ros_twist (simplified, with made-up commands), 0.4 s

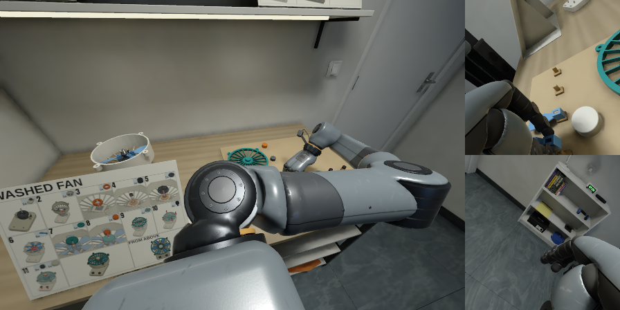R 436 -268 267, -1 0 -100, 100 1 -1, 96, tips 17 -13 122, 29 106 123, 6 107 125, -18 107 121. L 400 449 64, -7 -3 -100, 94 35 -7, 1, tips 16 -33 124, 24 -56 125, 6 -44 69, -13 -41 61. Base. Head 76 40. Camera 71 82 551, 19 75 -64, 97 -24 0

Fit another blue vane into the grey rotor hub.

right_twist: {linear: {x: 0.000, y: 0.000, z: 0.000}, angular: {x: 0.00, y: 0.00, z: 0.00}}
right_gripper: {position: 0.096}
right_thumb: {thumb_x: 0.000, thumb_y: 0.000, thumb_z: 0.000}
right_index: {index_x: 0.000, index_y: 0.000, index_z: 0.000}
right_middle: {middle_x: 0.000, middle_y: 0.000, middle_z: 0.000}
right_ring: {ring_x: 0.000, ring_y: 0.000, ring_z: 0.000}
left_twist: {linear: {x: -0.174, y: 0.089, z: 0.149}, angular: {x: 0.00, y: -0.01, z: -0.04}}
left_gripper: {position: 0.000}
left_thumb: {thumb_x: 0.000, thumb_y: 0.000, thumb_z: 0.000}
left_index: {index_x: 0.000, index_y: 0.000, index_z: 0.000}
left_middle: {middle_x: 0.000, middle_y: 0.000, middle_z: 0.000}
left_ring: {ring_x: 0.000, ring_y: 0.000, ring_z: 0.000}
cmd_vel: {linear: {x: 0.000, y: 0.000}, angular: {z: 0.000}}
head: {pan: 0.00, tilt: 0.00}
